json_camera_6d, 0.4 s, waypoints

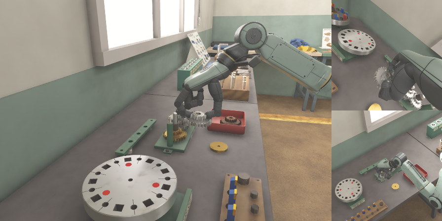R 92 22 677, -4 96 29, -100 -5 1, 22, tips 22 27 129, 23 83 130, 8 54 76, -13 51 68. Base. Camera 395, -1 -93 -37
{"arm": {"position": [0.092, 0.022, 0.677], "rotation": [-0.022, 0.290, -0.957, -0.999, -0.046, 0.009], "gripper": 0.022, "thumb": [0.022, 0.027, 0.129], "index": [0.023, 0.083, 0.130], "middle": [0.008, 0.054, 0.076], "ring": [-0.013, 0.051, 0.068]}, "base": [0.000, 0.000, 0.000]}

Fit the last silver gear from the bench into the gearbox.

{"arm": {"position": [0.037, -0.024, 0.748], "rotation": [0.082, 0.285, -0.955, -0.996, -0.004, -0.087], "gripper": 0.007, "thumb": [0.024, 0.048, 0.122], "index": [0.026, 0.064, 0.122], "middle": [0.008, 0.053, 0.076], "ring": [-0.013, 0.051, 0.068]}, "base": [0.000, 0.000, 0.000]}
